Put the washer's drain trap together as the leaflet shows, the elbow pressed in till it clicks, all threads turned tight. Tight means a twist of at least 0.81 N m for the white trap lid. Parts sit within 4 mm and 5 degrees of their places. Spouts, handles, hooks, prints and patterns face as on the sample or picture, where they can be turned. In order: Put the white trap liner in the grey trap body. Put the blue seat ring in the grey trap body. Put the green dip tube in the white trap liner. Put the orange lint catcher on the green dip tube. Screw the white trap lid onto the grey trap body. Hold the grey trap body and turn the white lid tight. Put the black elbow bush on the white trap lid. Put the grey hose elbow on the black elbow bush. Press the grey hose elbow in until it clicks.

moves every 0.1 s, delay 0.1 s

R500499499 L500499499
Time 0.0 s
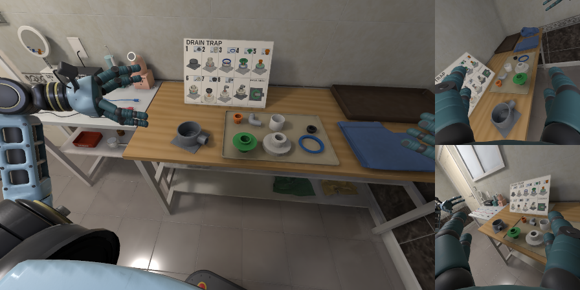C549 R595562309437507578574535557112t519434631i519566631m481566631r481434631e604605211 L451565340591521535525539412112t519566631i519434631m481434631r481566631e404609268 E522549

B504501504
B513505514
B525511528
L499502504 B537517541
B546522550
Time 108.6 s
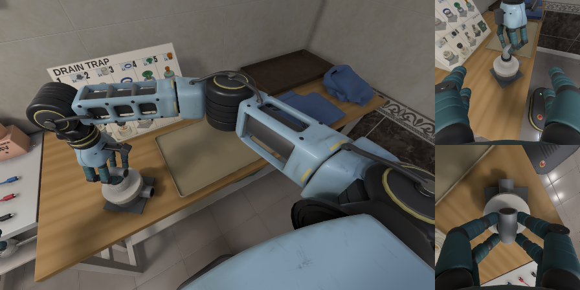C552 R429610308501600500488500401020t518482629i519518629m481518630r481482630e505558318 L392589272560547565574500432112t519566631i519434631m481434631r481566631e398598181 E468552

R502499499
hold
Rt500515494i500477490m500476489r500524489
Rt500499500i500499500m500501500r500501500
Rt500498500i500502500m500502500r500498500
Rt500496500i500504500m500504500r500496500
Rt500490500i500511500m500511500r500489499
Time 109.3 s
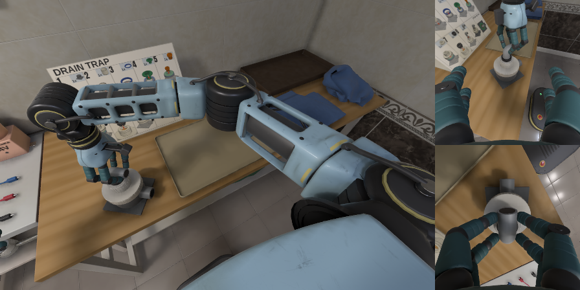C552 R429610308501600500488500401024t518480630i519520630m481520630r481479631e505558318 L392589272560547565574500432112t519566631i519434631m481434631r481566631e398598181 E468552

Rt500478501i500521501m500521501r500478500
Rt500483501i500518501m500518501r500482500
Rt500489501r500489500
Rr500496500
hold
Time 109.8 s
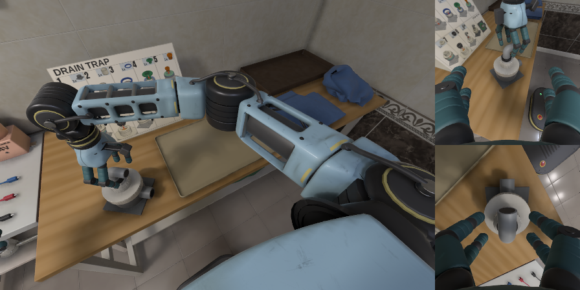C552 R429610308501600500488500401063t518460631i519539631m481539631r481460631e505558318 L392589272560547565574500432112t519566631i519434631m481434631r481566631e398598181 E468552

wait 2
R501496500
R501488499
R502477499501500503500
R503467499502500507500
R508463497504500512500
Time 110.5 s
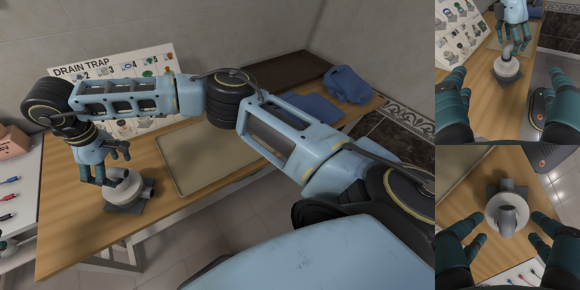C552 R429606308500600500488500401065t518459631i519541631m481541631r481459631e505557318 L392589272560547565574500432112t519566631i519434631m481434631r481566631e398598181 E468552

R518464494506500516500
R530472489508500519500
R543481485508500521500
R550489481508500521500
R553493479507500521500
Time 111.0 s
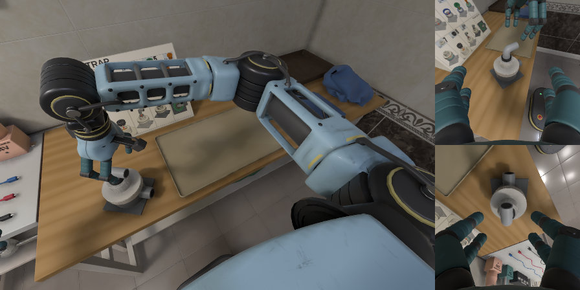C552 R438595305476597510487507401066t518459631i519541631m481541631r481459631e519553326 L392589272560547565574500432112t519566631i519434631m481434631r481566631e398598181 E468552

R550496480506500518500
R544497482505500516500
R533498486504500511500
hold
hold
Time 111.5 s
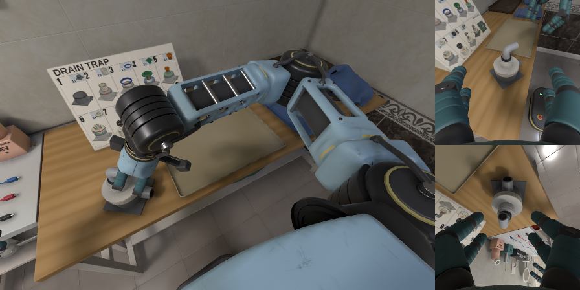C552 R454593299455587517484512402066t518459631i519541631m481541631r481459631e540555332 L391589272560547565574500432112t519566631i519434631m481434631r481566631e398598182 E468552

hold
hold
hold
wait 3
R501501501
hold
